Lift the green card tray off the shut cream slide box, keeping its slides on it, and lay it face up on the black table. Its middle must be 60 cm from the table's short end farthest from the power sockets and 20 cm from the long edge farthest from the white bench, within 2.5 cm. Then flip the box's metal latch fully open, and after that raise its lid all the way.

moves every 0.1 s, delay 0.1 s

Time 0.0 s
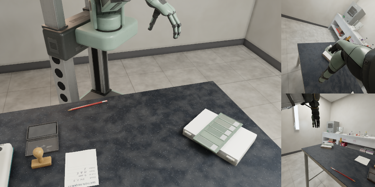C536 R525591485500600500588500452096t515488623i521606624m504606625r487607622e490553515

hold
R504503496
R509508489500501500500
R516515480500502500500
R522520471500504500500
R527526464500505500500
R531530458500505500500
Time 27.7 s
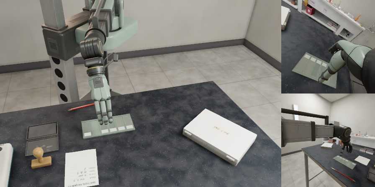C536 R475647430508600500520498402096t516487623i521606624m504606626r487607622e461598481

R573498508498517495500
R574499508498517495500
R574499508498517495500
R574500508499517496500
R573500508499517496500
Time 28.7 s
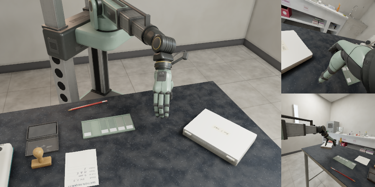C536 R532646436517598490472495404096t516487623i521606624m504606626r487607622e515599491

R574500508499517495500
R574500508499517495500
R573500508499517496500
R573500508499517496500
R573500508499517496500
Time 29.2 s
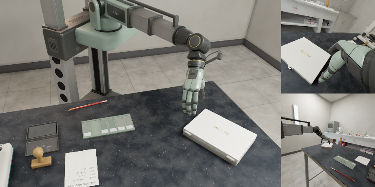C536 R562646440520597484450496414096t516487623i521606624m504606626r487607622e546600492

R573500508499517496500
R571500508499517496500
R568500508499516496500
R561503507499514496500
R553508506499512497500
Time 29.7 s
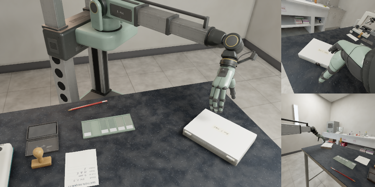C536 R590646443521595477431498428096t516487623i521606624m504606626r487607622e577600493

R541514505499509497500
R530520503500507498500
R517521502
R509519500
R503512500
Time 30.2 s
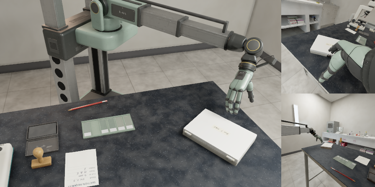C536 R607652445521594473422500438096t516487623i521606624m504606626r487607622e595605493

R501506500
hold
R500500500
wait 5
R499499500
hold
hold
R499500499
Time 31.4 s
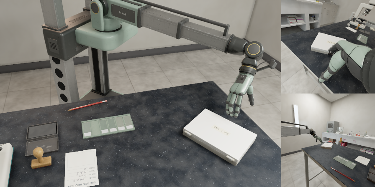C536 R607655445521594474422500438096t516487623i521606624m504606626r487607622e596608493

R499502498499501500500
R498504497
R497505496
R497505496
R496504496
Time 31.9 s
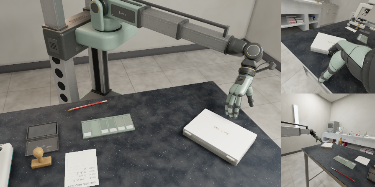C536 R607656444521594473421500439096t516487623i521606624m504606626r487607622e596609492

R497504496
R496502496
R497501496
R497500497
R497500497
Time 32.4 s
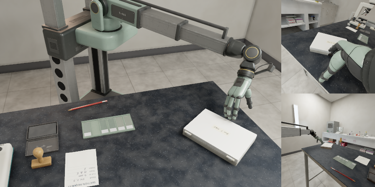C536 R605658442521594473421500439096t516487623i521606624m504606626r487607622e595610491

hold
R498501498
R499502499
R500503500m500502499
R501504501
R502504502r500502499
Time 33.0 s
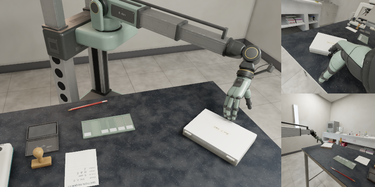C536 R605658442521594472421499439096t516487623i521606624m504605626r488606622e594610491

R503503502m499502500
R504503503m499502500
R504502504
R504503504m498499501r500499500
R504503504
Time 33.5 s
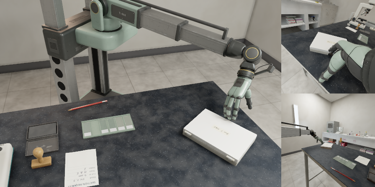C536 R606658443520594472421499439096t515487623i521606624m505610624r488608621e595611492

R504504504m497495502
R503506503m497494502
R502509502m497492502
R502511501m497490502
R500500499500500500500m496488502
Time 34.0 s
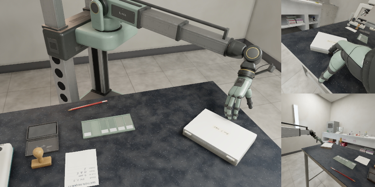C536 R607659444520594472421498438096t515487623i521606624m506613624r488606621e596612493

R501499499501500499500m495487503
R501499499502500498500m495486503
R500498500m501500500
Rm502505499
hold
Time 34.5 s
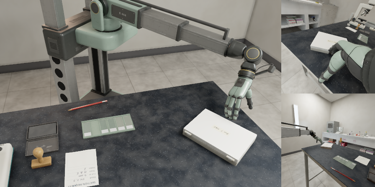C536 R607659444520594472421498438096t515487623i521606624m502601626r487606621e596612492

hold
R500501501501500498500
R501502501
R501503502501500498500
R501503502
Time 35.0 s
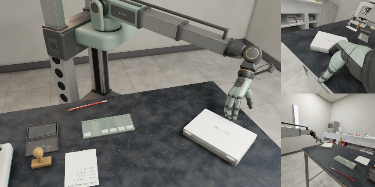C536 R607659444521594473421500438096t516487623i521606624m504606625r487606621e596611492

R501504502
R501505501
R501506501
R501506501
R501506501
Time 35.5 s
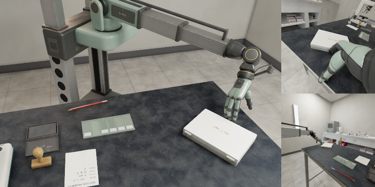C536 R607661445522594473421501438096t516487623i521606624m504606625r487606621e596613493

R501505501
R501504501
hold
R500501500
hold
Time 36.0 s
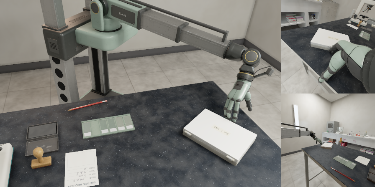C536 R608663445522594473421501438096t516487623i521606624m504606625r487606621e596615493

hold
R499499499
R499496499
R499491499
R499484499
R494477498499500502500
R487474496498499505500
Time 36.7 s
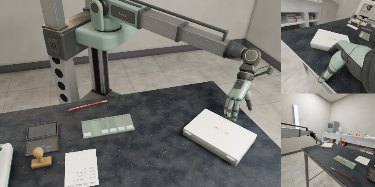C536 R607661445522594473421501438096t516487623i521606624m504606625r487606621e596613493

R472479492496499511500
R458487488493498516500
R450494484491498520500
R451498484490497521500
R462498485490498522500
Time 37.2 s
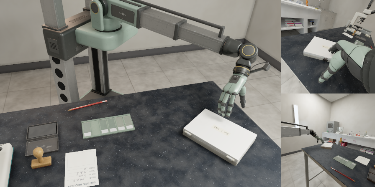C536 R596654441509594468423486437096t516487623i521606624m504606625r487606621e590610493

R474498488490498522500
R485497490490498522500
R492498492491498520500
R495498493492498518500
R496498494493498516500
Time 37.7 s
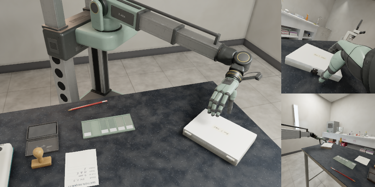C536 R584653436483588455434456439096t516487623i521606624m504606625r487606621e588619493

R497498495494498514500
R497499496495498512500
R498499497496499509500
R498499497497499506500
R499499498498500504500
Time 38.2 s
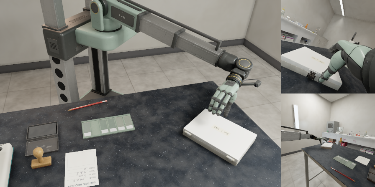C536 R582652434468579448446440442096t516487623i521606624m504606625r487606621e590626494

hold
hold
hold
R503499501501500497500
R507499503502500494500
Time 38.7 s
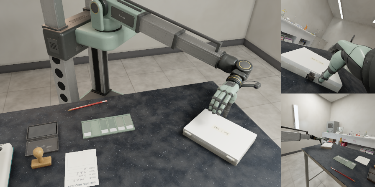C536 R581652433466577446448437443096t516487623i521606624m504606625r487606621e591627493

R513499506504501490500
R518499508506502487500
R523499510508502483500
R526499511509502480500
R528499513510503478500
